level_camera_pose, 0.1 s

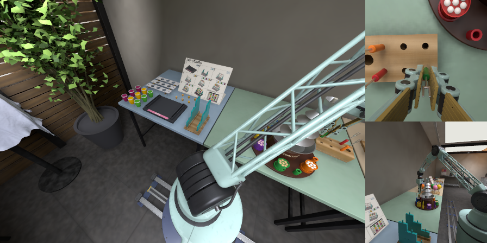R 872 590 463, 0 100 0, -69 0 73, 11. Base. Camera 1443, 0 73 68, 100 0 0
R718648366500600500431500573011 B500500500

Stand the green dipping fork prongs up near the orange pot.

R718643366500600500431500573000
